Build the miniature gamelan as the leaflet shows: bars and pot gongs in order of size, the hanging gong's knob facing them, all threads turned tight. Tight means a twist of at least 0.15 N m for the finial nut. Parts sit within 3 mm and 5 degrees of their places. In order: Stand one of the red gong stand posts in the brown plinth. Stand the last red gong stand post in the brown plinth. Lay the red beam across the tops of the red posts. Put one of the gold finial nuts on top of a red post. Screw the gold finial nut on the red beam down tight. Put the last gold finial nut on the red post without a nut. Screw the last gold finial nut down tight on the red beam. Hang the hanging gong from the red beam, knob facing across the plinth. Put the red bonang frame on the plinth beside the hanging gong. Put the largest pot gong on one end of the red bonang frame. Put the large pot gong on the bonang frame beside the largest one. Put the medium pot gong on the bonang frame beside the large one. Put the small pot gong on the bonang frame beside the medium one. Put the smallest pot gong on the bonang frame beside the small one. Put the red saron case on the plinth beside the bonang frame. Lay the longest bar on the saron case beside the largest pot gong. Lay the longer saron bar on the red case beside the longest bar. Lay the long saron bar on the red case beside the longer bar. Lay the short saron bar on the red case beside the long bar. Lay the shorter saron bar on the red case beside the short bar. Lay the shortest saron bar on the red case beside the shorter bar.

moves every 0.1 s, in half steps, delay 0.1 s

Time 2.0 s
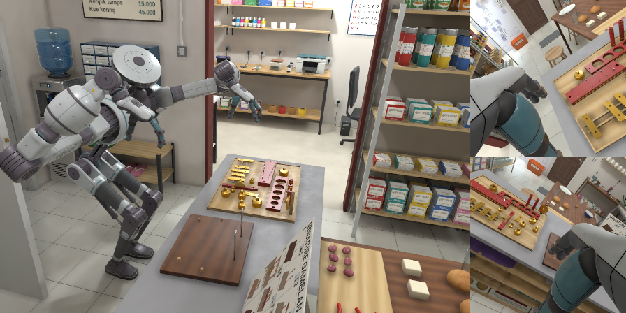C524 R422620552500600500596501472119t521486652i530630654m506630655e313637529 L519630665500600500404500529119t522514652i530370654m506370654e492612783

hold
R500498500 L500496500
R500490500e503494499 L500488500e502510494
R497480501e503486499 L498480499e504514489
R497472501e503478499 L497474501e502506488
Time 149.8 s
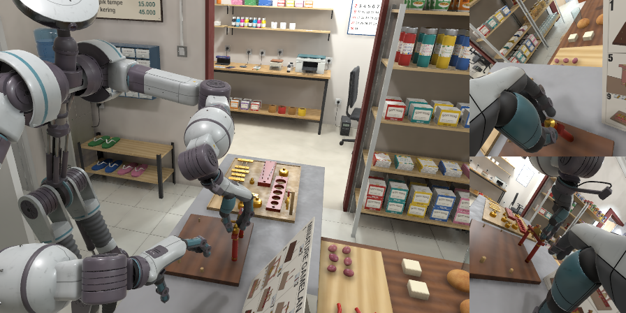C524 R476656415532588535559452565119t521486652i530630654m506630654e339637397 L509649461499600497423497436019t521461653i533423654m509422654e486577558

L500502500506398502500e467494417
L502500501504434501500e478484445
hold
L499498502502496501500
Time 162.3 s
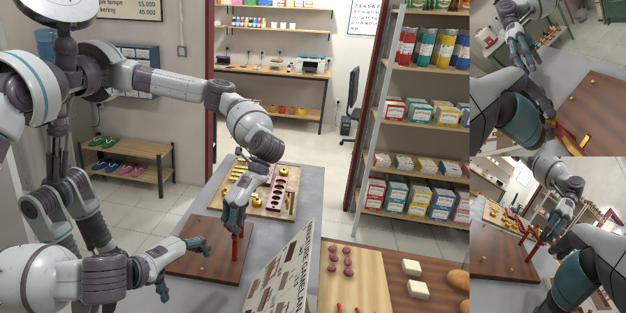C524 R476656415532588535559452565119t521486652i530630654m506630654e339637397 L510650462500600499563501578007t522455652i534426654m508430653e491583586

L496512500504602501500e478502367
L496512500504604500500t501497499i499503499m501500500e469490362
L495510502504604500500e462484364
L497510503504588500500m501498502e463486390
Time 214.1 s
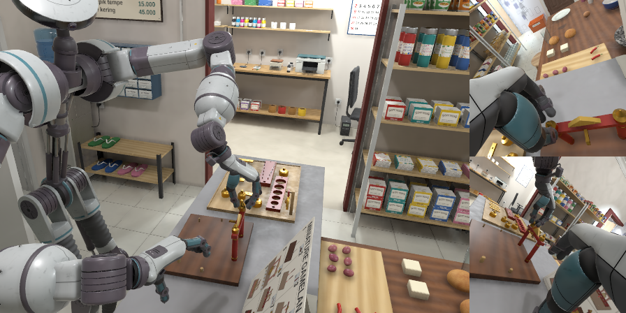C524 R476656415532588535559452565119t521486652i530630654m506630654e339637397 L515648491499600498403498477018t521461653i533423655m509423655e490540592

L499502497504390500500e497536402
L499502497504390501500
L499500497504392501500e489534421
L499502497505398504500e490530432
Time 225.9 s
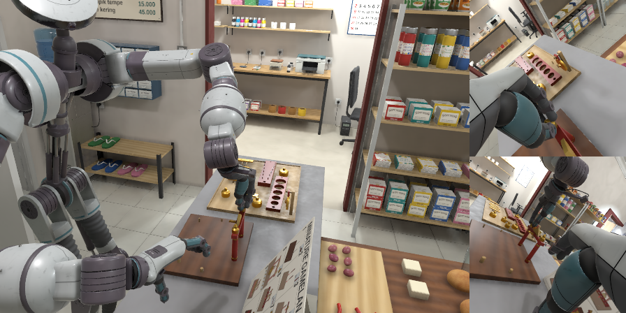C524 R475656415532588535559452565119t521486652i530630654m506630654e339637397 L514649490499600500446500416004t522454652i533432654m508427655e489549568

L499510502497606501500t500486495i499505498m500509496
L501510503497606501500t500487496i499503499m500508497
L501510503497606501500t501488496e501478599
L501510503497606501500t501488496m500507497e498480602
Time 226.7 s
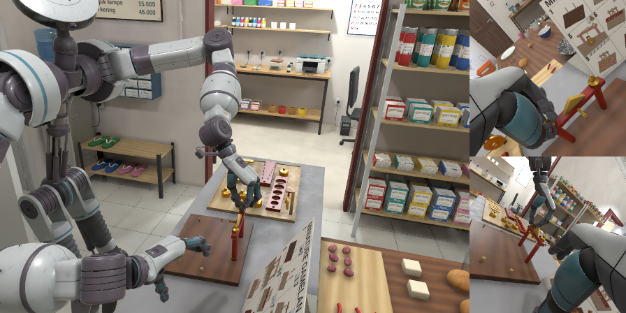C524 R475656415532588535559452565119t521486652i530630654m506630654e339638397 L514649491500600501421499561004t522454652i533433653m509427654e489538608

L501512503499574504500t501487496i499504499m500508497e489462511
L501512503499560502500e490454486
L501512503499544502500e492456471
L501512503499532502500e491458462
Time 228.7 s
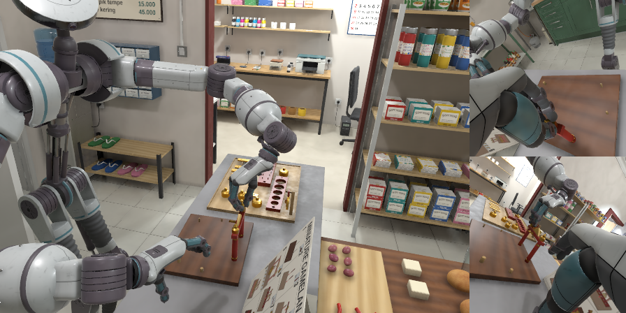C524 R476656415532588535559452565119t521486652i530630654m506630654e339637397 L515649491500600498594501534003t522454653i534433654m509427655e492571592

L499512497504606500500e493490378
L499512497504594500500t500492498m500506498e490482398
L499510497504554500500t501489497m500506498e491492439
L498510499504518500500t501488496i499503499m500507497
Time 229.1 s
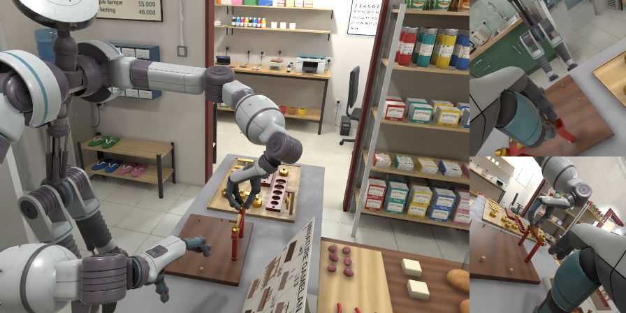C524 R476656415532588535559452565119t521486652i530630654m506630654e339637397 L515649491499600499597501474004t523454653i533433653m509428654e491569575

L499512502503504499500t500489496
hold
Lm500507498
L500508500t500493498i500502500m500504499
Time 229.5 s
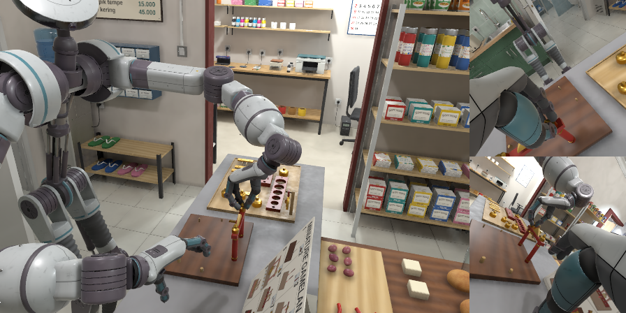C524 R476656415532588535559452565119t521486652i530630654m506630654e339637397 L515649491499600500596501471004t523454652i533433653m509428654e491569572

L500502500t500498500i500501500m500501500
L500496500t500501500i500499500m500499500
hold
L498498499500486500500t500501500i500499500m500499500
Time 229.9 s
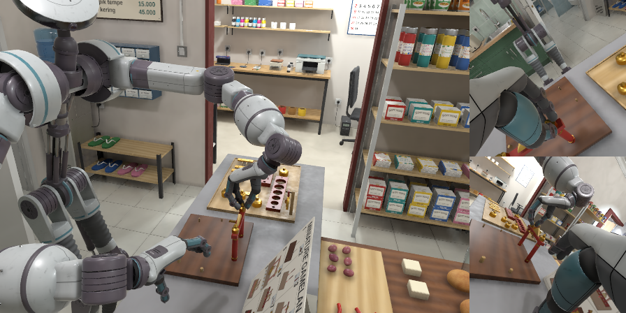C524 R476656415532588535559452565119t521486652i530630654m506630654e339638397 L515649491499600500596501471006t523455653i533432654m509427655e491569572

L498500499500446500500t500501500i500499500m500499500e506502547
L499502502498410499500t500504500i500496500m500496500
L500502504498394499500t500504499i499496499e509502612
L500502504497392501500i499496499e503494621
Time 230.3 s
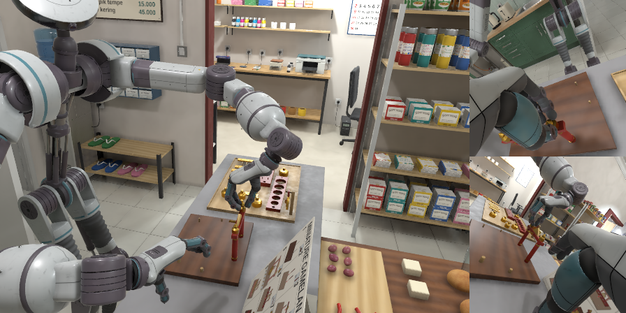C524 R476656415533588536559452565119t521486652i530630654m506630654e339637397 L515649491500600501599499517011t523458653i534429654m509424655e492569582

L499500502497390501500t500501500i500496500e498484623
L497500501496392500500t499501501i501497501e491476619
L497498501494402500500t499501501i501498501e488462600
L497496501494410500500i500498501
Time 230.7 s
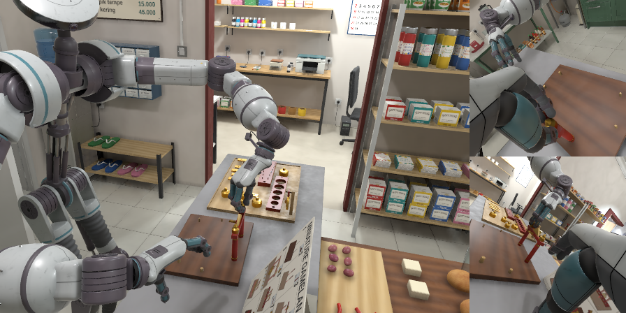C524 R476656415533588535559452565119t521486652i530630654m506630654e339638397 L515649491500600502556498583017t522460653i533424654m509423655e492565606

L497502503496424500500e490440550
L497500501496438500500t500501500
L499500497498446499500e490416498
L499500497498450499500e488394470
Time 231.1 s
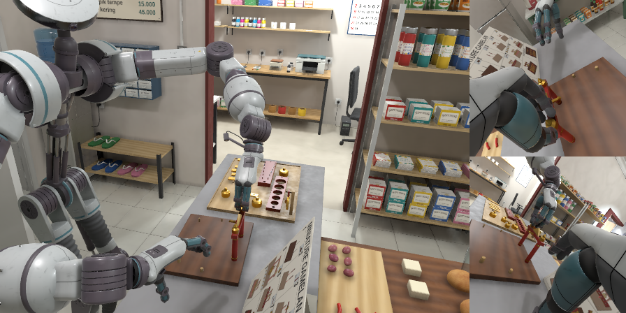C524 R476656415532588535559452565119t521486652i530630654m506630654e339638397 L515649491499600500506500600019t522461653i533423654m509422655e490552616

L499498497499458497500
L497502501500470500500
L497500501500480500500
L500500500501482498500
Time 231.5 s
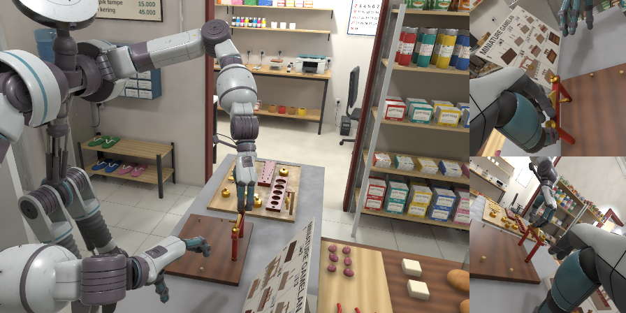C524 R476656415532588535559452565119t521486652i530630654m506630654e339637397 L514649491499600500477500597019t522462653i533423654m509422655e486528606

L502500501501484498500e479424432
L502498501501484498500e482448451
L497502501500484500500e490474475
L498498499500484500500
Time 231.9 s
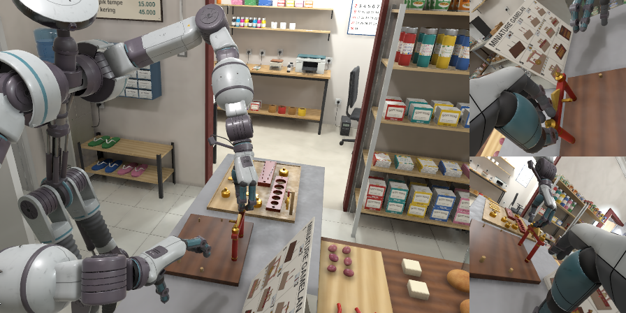C524 R476656415532588535559452565119t521486652i530630654m506630654e339637397 L514649491499600500466500594019t522462653i533423654m509422655e484518597

L499502502500482500500
L503504503500482500500
L504498501500482500500e512542541
L501496498500484500500
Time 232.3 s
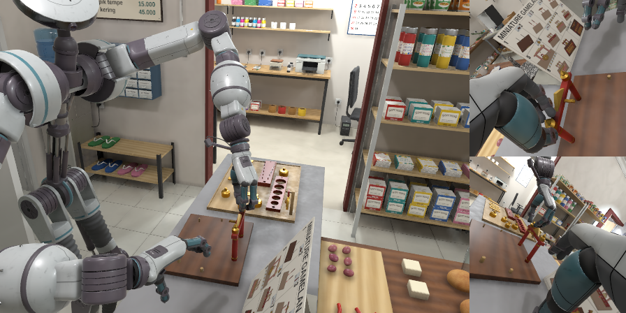C524 R476656415532588535559452565119t521486652i530630654m506630654e339638397 L515649491499600500454500589019t522462653i533423654m509422655e485523602

L498502499500484500500
L499498497501468498500
L498502499500440500500e512552513
L500502500500422500500
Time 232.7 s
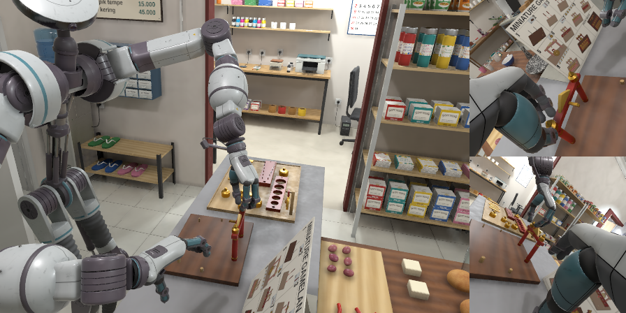C524 R476656415532588535559452565119t521486652i530630654m506630654e339637397 L514649491499600500436499577019t522462653i533423654m509422655e487530608

L501500498501410498500e512530457
L498502495501398498500e512520423
L497502492503392499500e509516403
L498502495503392499500e506518393
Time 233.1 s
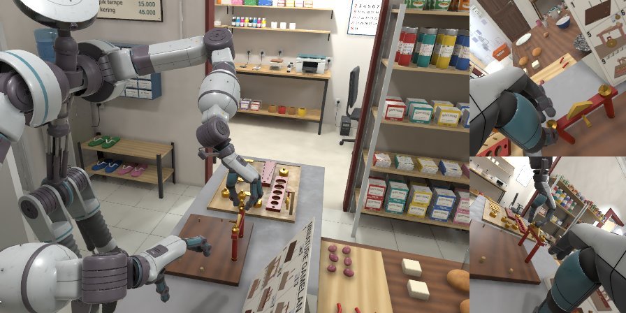C524 R476656415532588535559452565119t521486652i530630654m506630654e339637397 L514648491499600498402499517019t522462653i533423654m509422655e490538601

L500502496504392500500
L499504497504390501500e499534395
L499500497504390501500
L499500497504392500500e494542414
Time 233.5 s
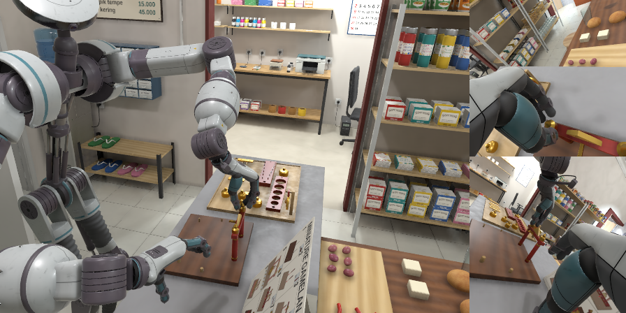C524 R476655415532588535559452565119t521486652i530630654m506630654e339637397 L515648490500600497427498432019t522462653i533423654m509422655e490546577

L498506499506392502500e490536419
L499502497503396503500
L500498496504432501500e492520460
L497506501
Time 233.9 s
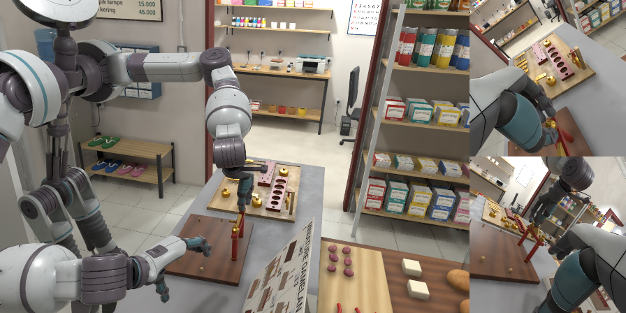C524 R476655415533588535559452565119t521486652i530630654m506630654e339637397 L515648490500600498484498401019t522462653i533423654m509422655e489552567

L498500499502496501500
L500498500
Lt500499500i500501500m500502500
Lt500495500i500504500m500505500
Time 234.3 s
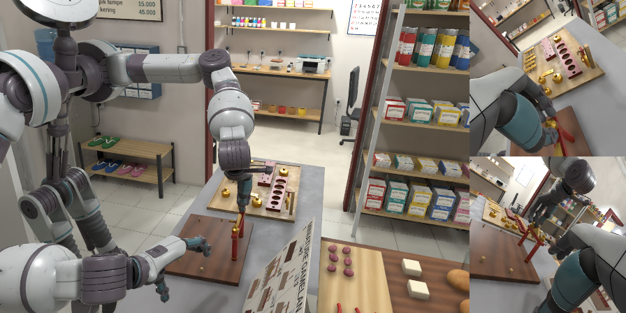C524 R476656415532588535559452565119t521486652i530630654m506630654e339637397 L515649490500600500489500401019t522462653i533423654m509423655e489553564

Li500505500m500505500
Lt500496500i500505500m500505500
Lt500496500i500504500m500501500
Lt500501500i501500500m500501499
